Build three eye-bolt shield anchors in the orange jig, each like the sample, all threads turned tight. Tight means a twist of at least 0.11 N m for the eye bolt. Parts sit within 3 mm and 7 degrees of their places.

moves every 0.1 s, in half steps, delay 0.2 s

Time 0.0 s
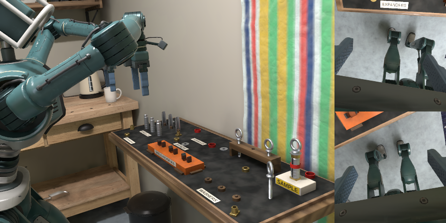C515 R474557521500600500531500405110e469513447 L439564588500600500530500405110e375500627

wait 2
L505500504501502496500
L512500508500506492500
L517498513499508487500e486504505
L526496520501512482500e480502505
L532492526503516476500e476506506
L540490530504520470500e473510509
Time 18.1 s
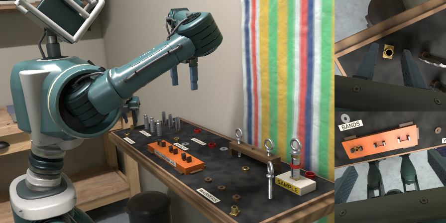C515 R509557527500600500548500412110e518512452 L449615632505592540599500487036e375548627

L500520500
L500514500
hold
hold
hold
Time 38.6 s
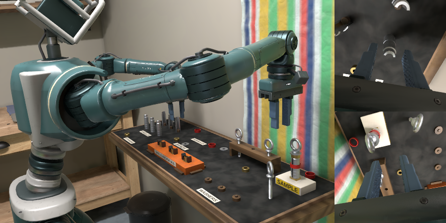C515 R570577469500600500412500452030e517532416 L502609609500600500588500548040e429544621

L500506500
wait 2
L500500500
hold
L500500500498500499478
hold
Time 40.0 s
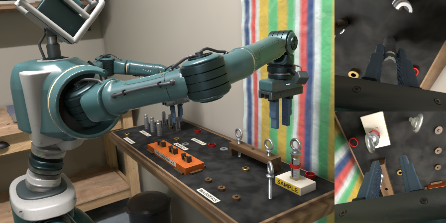C515 R570577469500600500412500452030e517531416 L502611609500600500588500548021e430544621

L493464477
L484460455
L478460431
L472468415
L469474407
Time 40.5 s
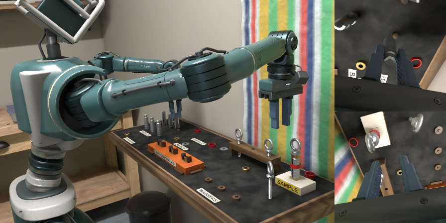C515 R570577469500600500412500452030e517531416 L500603602500600500588500548021e428540621

L469478405
L469482403
L469486403e524480483
L470490406
L470494410
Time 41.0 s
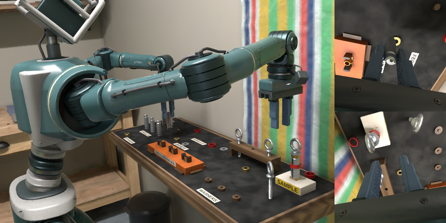C515 R570577469500600500412500452030e517532416 L493596577500600500588500548021e432536619

L474500421
L480506437
L489512459499502502500
L493516479
hold
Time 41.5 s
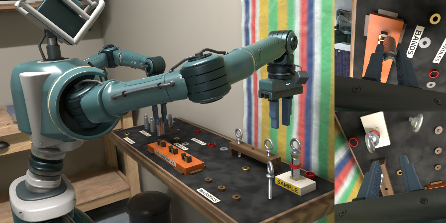C515 R570577469500600500412500452030e517532416 L486596556500600500588500548021e440534613

L499504497
hold
hold
L500504500
L500510500501498498500
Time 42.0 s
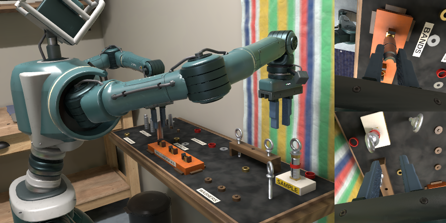C515 R570577469500600500412500452030e517532416 L486598554500600500588500547021e440535613

L500512500
L500512500
L500512500
L500512500
L500512500
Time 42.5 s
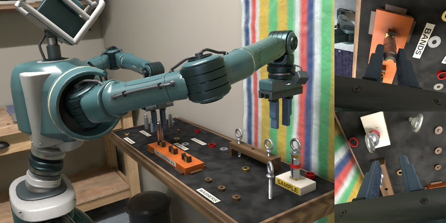C515 R570577469500600500412500452030e517532416 L486601554500600500588500548021e441536613

L500514500
L500512500
L500510500
hold
L500502500
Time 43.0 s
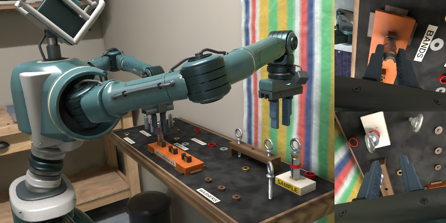C515 R570577469500600500412500452030e517532416 L486604554500600500588500548021e441538613

hold
hold
L500502500498500499519
hold
hold
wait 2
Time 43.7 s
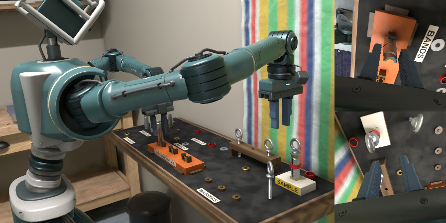C515 R570577469500600500412500452030e517532416 L485605554501600500588500548038e441539613

hold
L500492500
L500480500500502500500
L500466509
L499452524
L498456550
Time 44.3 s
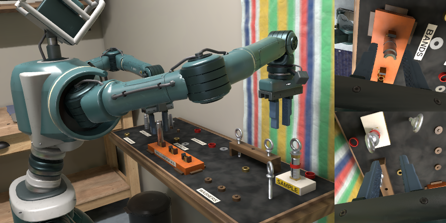C515 R570577469500600500412500452030e517532416 L486601555501600500588499547040e440537614

L496472581
L496490600e436500536
L495500607e436502531
L496508605502502501500
L497514603
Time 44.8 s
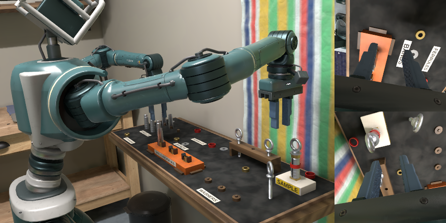C515 R570577469500600500412500452030e517532416 L484594576501600499588500547040e425535622

L497520594
L496524578
L498526555
L499524530
L500516513
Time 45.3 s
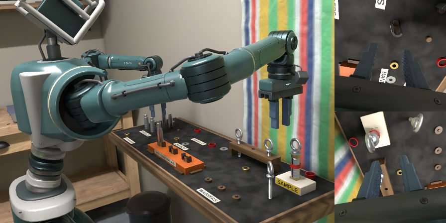C515 R570577469500600500412500452030e517532416 L483600598500600500589500546040e414540626

L500508504500500500500
L500502500
hold
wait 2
L501508498500496500500
L501518498500494500500
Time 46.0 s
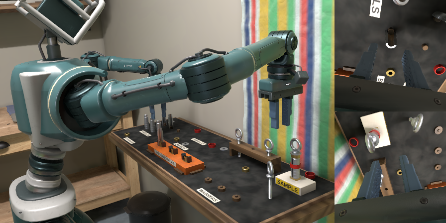C515 R570577469500600500412500452030e517532416 L483602600500600500589500546040e413541627

L500528500
L500530500500498500500
L500528500
L500522500
L501514498
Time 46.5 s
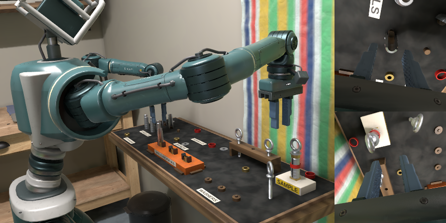C515 R570577469500600500412500452030e517532416 L483608600500600500587500549040e414543627

L500508500
hold
hold
hold
L500500500500500500478
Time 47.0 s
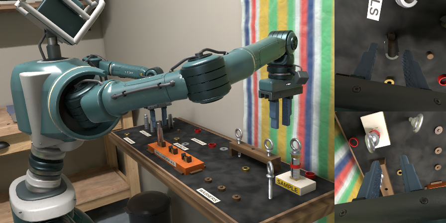C515 R570577469500600500412500452030e517532416 L483611600500600500587500549040e414544627

hold
hold
hold
hold
hold
L500494500
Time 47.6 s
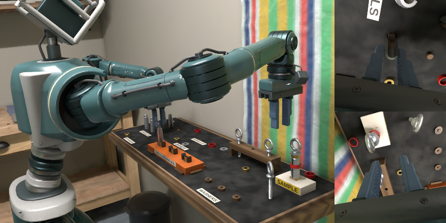C515 R570577469500600500412500452030e517532416 L483611600500600500587500549021e414544627

L500482500
L503466490500502500500
L503452470e512472495
L505446449
L505444431
L506444419
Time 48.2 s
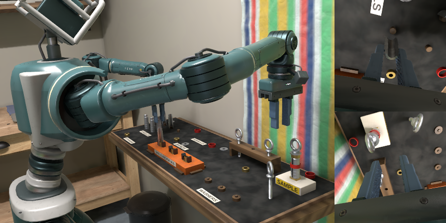C515 R570577469500600500412500452030e517532416 L484602596500600500588500548021e416539626

L506448414
L507454412
L507458408
L508462406
L509470404e559468457
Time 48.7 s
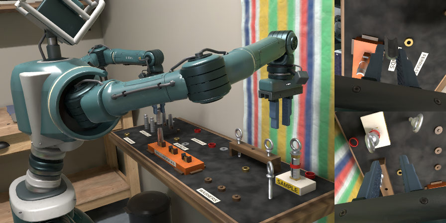C515 R570577469500600500412500452030e517532416 L486589574500600500588500548021e429532619

L507492412
L506522427
L503548453
L502560479
L500554496
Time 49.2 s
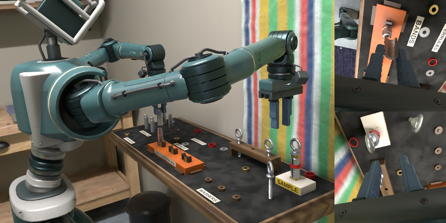C515 R570577469500600500412500452030e517532416 L488587551500600500588500548021e442529610

L500538500
L500522500500502500500
hold
hold
hold
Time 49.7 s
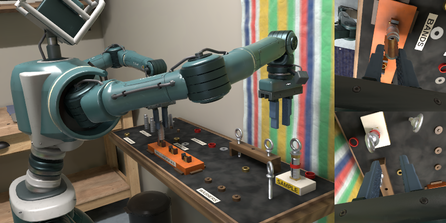C515 R570577469500600500412500452030e517532416 L488598549500600500588500548021e444534610

L499500506500498500500
L498502508
L497506505500498500500
L499510502
L499510502
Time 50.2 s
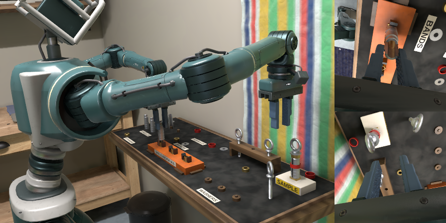C515 R570577469500600500412500452030e517532416 L487598551500600500587500549021e443534610

L500510500
L500512500
L500512500
L500512500
L500514500
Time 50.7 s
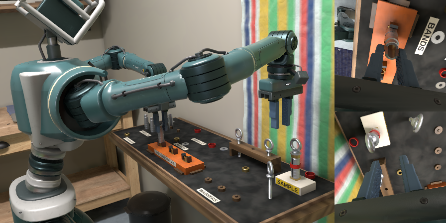C515 R570577469500600500412500452030e517532416 L487601551500600500587500549021e443536610

L500512500
L500510500
hold
L500502500
hold
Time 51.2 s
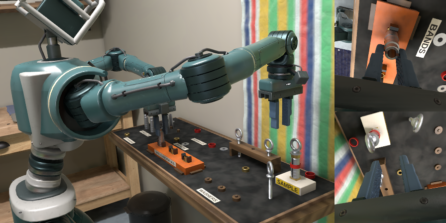C515 R570577469500600500412500452030e517532416 L487604551500600500587500549021e444538611

hold
L500500500500500500519
hold
hold
hold
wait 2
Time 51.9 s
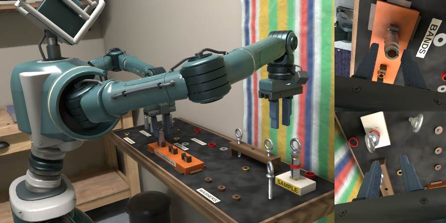C515 R570577469500600500412500452030e517532416 L487604551500600500587500549040e444538610

L500494500
L500480500
L501464512500502500500
L503454530
L506458556500500500500
L510474585500498500500e451490532
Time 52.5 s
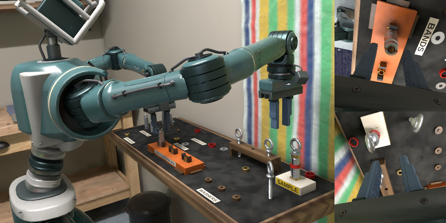C515 R570577469500600500412500452030e517532416 L487599552500600500588500548040e441535612

L510488603e442496536
L512496608
L512500608
L512504608
L512506608500498500500
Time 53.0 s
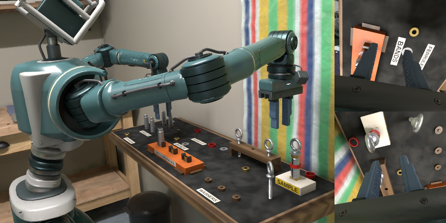C515 R570577469500600500412500452030e517532416 L490594577500600499587500549040e428535621

L512508608
L512510608
L511514605
L511518596
L510520580
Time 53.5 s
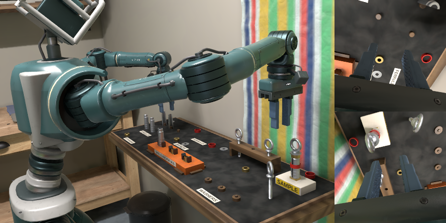C515 R570577469500600500412500452030e517532416 L493596606500600499587501550040e420539624

L507520559e500502500
L504520538503498499500e500502500
L502514519
hold
hold
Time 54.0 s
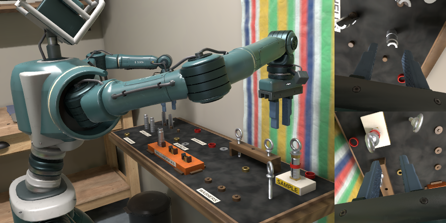C515 R570577469500600500412500452030e517532416 L494602623500600500587500550040e420541625

hold
L501510498500504500500
L504520497
L503528499500504500500
L501530498
L500526500
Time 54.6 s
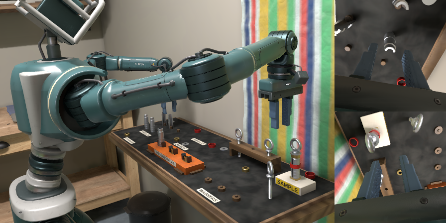C515 R570577469500600500412500452030e517532416 L495605623500600500587500549040e420542624

L500522500
L500514500
L500508500
L500504500
hold
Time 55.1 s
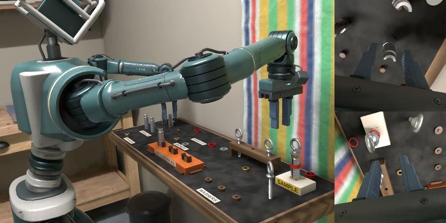C515 R570577469500600500412500452030e517532416 L495610623500600500588500548040e421544625

hold
hold
L500500500500500500478
hold
hold
hold
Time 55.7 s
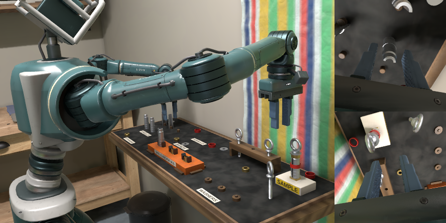C515 R570577469500600500412500452030e517532416 L495611623500600500588500548031e421544625

hold
hold
L500492500
L501478498
L501466480
L499464451
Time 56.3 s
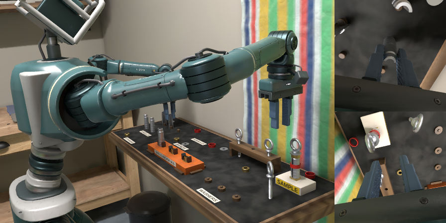C515 R570577469500600500412500452030e517532416 L495610623500600500588500548021e421544625

L499466424
L502472405
L502476394499500502500e526482488
L500480391e532480484
L500482391e536482482
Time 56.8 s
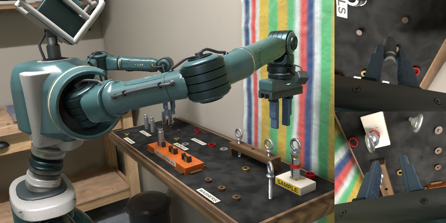C515 R570577469500600500412500452030e517532416 L495601605500600500588500548021e424539623

L501486392e539488479
L501488392e546488474
L501488392e552486467
L501490392
L501494392
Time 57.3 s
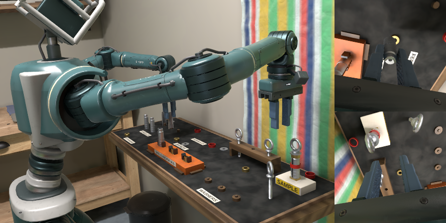C515 R570577469500600500412500452030e517532416 L496597576500600500588500548021e435535616

L500496391
L500496391
L502500401
L501506416
L500510436
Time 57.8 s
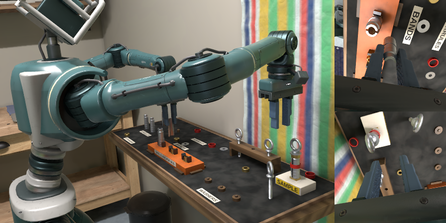C515 R570577469500600500412500452030e517532416 L496595547500600500588500548021e451533603

L501514461
L501512480
hold
L501500498
hold
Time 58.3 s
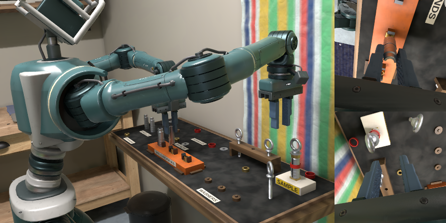C515 R570577469500600500412500452030e517532416 L496598534500600500588500548021e456534597

L500500500
L500504500
L500508500
L500512500501500498500
L500512500
L500512500e501498498
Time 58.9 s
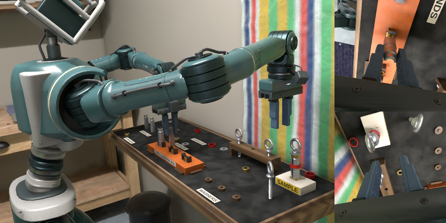C515 R570577469500600500412500452030e517532416 L496599534500600500588500548021e456535597

L500512500
L500512500
L500514500
L500512500
L500510500
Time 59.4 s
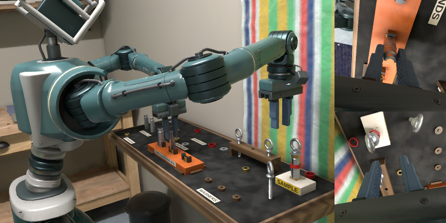C515 R570577469500600500412500452030e517532416 L496603534500600500588500548021e457536596

L500508500
hold
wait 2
L500502500500500500519
hold
hold
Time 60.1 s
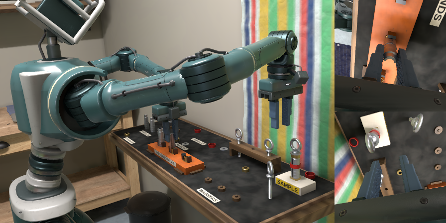C515 R570577469500600500412500452030e517532416 L496604534500600500588499548021e457537596

hold
hold
hold
L500492500
L500480500500502500500
L497466510
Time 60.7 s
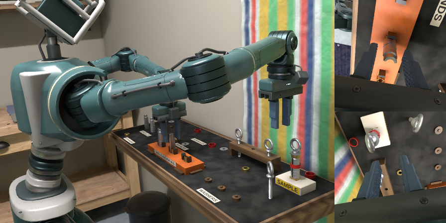C515 R570577469500600500412500452030e517532416 L496604534500600500588499548040e457537596

L493454528
L485458553
L480472582
L474488599
L473494605
